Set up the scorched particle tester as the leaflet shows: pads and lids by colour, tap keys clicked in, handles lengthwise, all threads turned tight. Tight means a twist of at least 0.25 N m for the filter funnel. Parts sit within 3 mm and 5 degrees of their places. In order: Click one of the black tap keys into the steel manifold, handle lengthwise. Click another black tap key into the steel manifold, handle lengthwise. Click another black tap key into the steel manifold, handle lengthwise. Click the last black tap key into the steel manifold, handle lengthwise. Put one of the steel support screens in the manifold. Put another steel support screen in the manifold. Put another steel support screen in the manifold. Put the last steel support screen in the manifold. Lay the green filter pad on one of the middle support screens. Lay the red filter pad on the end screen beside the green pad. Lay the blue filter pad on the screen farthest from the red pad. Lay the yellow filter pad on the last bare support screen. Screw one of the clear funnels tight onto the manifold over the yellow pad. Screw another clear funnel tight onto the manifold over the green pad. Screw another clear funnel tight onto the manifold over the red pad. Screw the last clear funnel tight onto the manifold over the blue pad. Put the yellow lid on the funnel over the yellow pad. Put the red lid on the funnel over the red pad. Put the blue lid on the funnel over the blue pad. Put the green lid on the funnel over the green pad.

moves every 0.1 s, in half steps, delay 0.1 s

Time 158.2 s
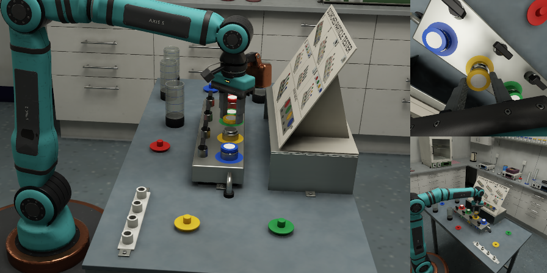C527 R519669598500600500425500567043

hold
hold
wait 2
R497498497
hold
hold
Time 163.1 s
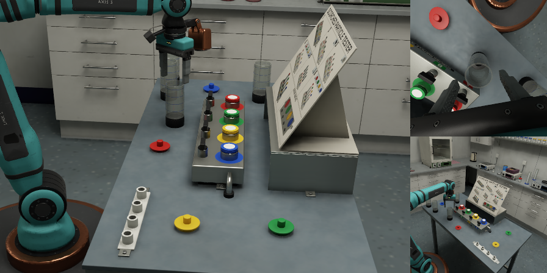C527 R480661650500600500425500566078

R498536501
R498532501
R498526501
R498520501
R498512501
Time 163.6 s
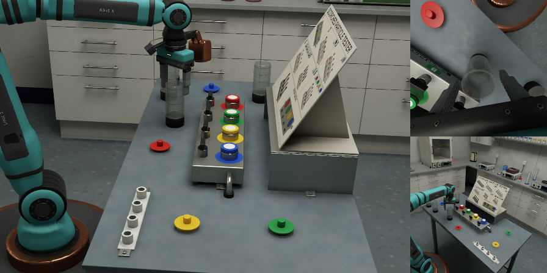C527 R480669650500600500425500566078

hold
hold
hold
R496498501500500500460
R496498501500500500460
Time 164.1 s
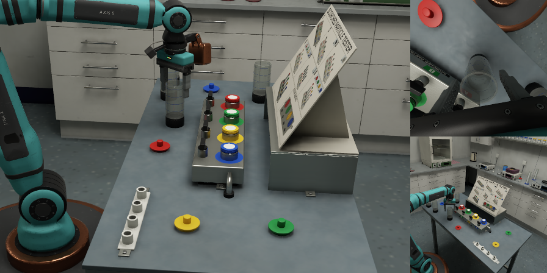C527 R480670650500600500425500566067

R498498501500500500460
R498498501500500500490
R498494501500500500490
R498480501500500500490
R499458498
R504426492
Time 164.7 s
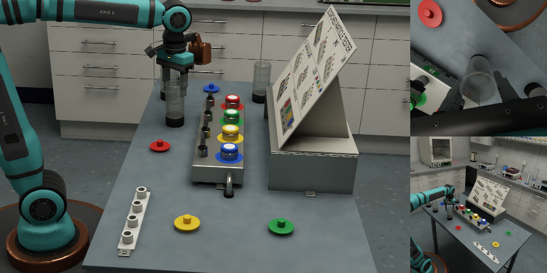C527 R479668650500600500425500566057

R511400483
R521390469
R532394454
R547410436
R558426419
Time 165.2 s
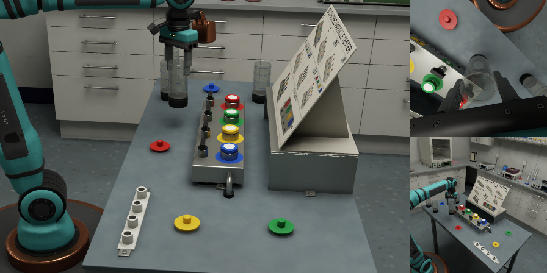C527 R484647644500600501425499566057

R567446408
R574462399
R576476394
R579486390
R579494390
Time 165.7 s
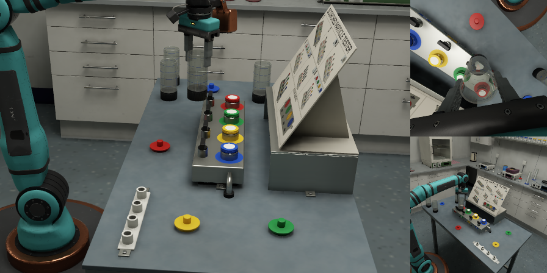C527 R500638624499600501425499566057

R579502390
R575512396
R568522405
R548532432
R526536461
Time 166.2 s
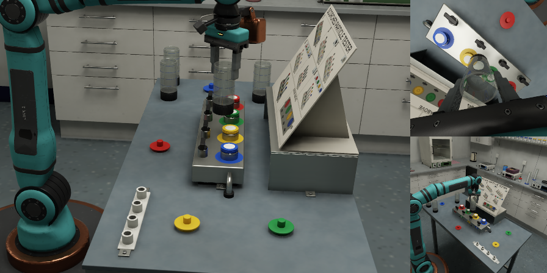C527 R517640601499600501425499566057

R509526484
hold
hold
hold
hold
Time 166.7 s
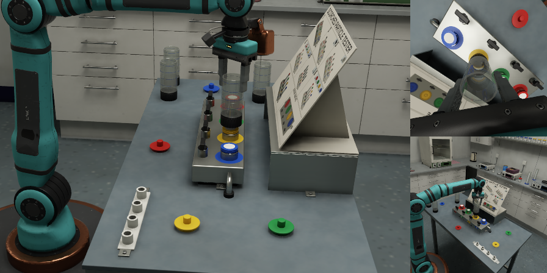C527 R519644598500600500425500566057

R497504499
R497510499
R497514499
R498514501
R498514501
R496514501
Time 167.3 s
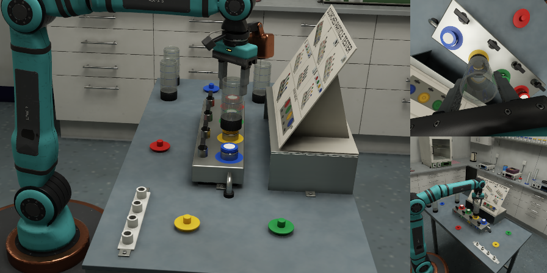C527 R520647598500600500425500566057

R496516499
R498520501
R497518499
R498514501
R498510501
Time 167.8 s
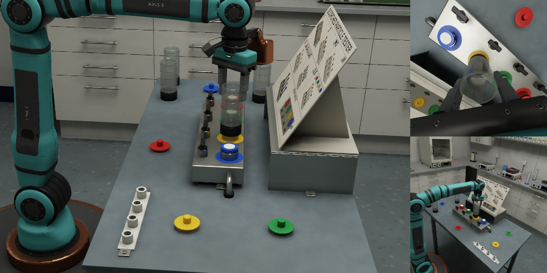C527 R519651598500600500425500566057

hold
hold
R498500501499532498500
R498500501499568498500
R498500501499604498500
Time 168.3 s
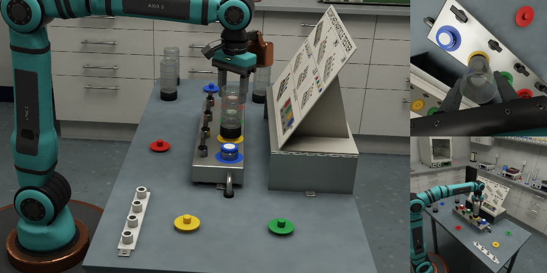C527 R519652598500600500432500573057

R498500501499624498500
R498500501499634498500
R498500501499636498500
R498500501499636498500
R498500501499636498500
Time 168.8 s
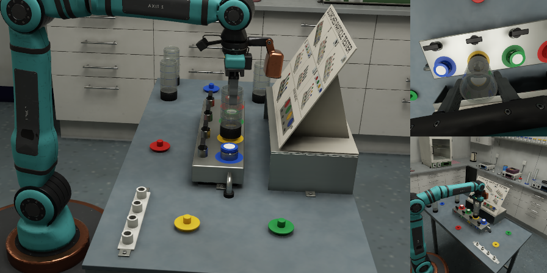C527 R519652598500600500520500598057

R498500501497636499500
R498500501498638501500
R498500501498638501500
R498500501498638501500
R498500501498636501500
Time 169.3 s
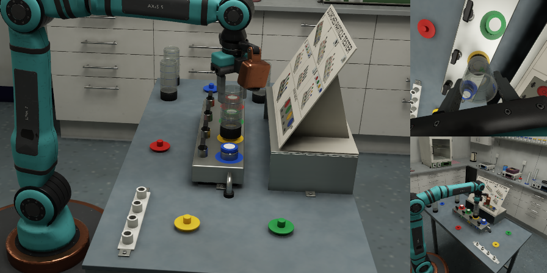C527 R519652597500600500595500531057

R498500501498636501500
R498500501498636501500
R498500501498636501500
R498500501500638500500
R498500501500636500500
